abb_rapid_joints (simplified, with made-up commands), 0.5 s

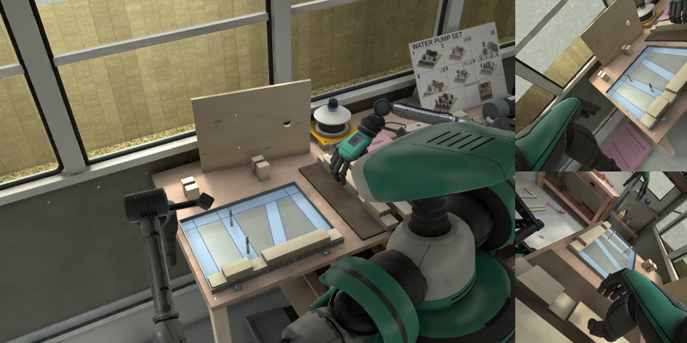R joints 88 79 -70 110 119 -72 -52, 452 -256 79, 1 2 -100, 18 98 2, 48, tips 15 15 124, 21 78 126, 4 78 125, -13 79 122, -27 81 109. L joints 113 85 -71 108 105 -82 -5, 467 341 227, 0 1 -100, -85 53 0, 96, tips 15 12 123, 21 -106 124, 4 -106 125, -13 -107 122, -28 -104 102. Torso joints 186. Base. Camera -221 646 950, 62 -50 -60, -66 -75 -6
T_ROB_R: MoveAbsJ [88.4,78.9,-70.2,109.6,119.0,-72.4,-52.1], v10, fine, tool0;
T_ROB_R: g_MoveTo 47.7;
T_ROB_R: Set_thumb [14.8,15.4,124.1];
T_ROB_R: Set_index [20.8,78.1,125.6];
T_ROB_R: Set_middle [3.9,78.3,125.1];
T_ROB_R: Set_ring [-12.7,79.1,121.6];
T_ROB_R: Set_little [-27.3,81.0,109.4];
T_ROB_L: MoveAbsJ [112.8,84.7,-70.6,108.1,104.5,-81.9,-5.1], v10, fine, tool0;
T_ROB_L: g_MoveTo 96.0;
T_ROB_L: Set_thumb [15.1,12.0,123.1];
T_ROB_L: Set_index [21.1,-105.7,124.2];
T_ROB_L: Set_middle [4.0,-106.2,125.3];
T_ROB_L: Set_ring [-12.5,-106.9,121.5];
T_ROB_L: Set_little [-28.1,-104.4,102.2];
Set_torso [186.4];
Set_base [0.0,0.0,0.0];

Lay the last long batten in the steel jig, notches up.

T_ROB_R: MoveAbsJ [87.7,81.7,-69.9,109.5,118.7,-70.9,-50.2], v40, fine, tool0;
T_ROB_R: g_MoveTo 48.2;
T_ROB_R: Set_thumb [14.9,15.1,124.2];
T_ROB_R: Set_index [20.8,78.2,125.6];
T_ROB_R: Set_middle [3.8,78.4,125.1];
T_ROB_R: Set_ring [-12.7,79.0,121.6];
T_ROB_R: Set_little [-27.4,81.5,109.3];
T_ROB_L: MoveAbsJ [112.8,84.7,-70.6,108.2,104.5,-81.9,-5.0], v10, fine, tool0;
Set_base [-0.1,-0.1,0.0];
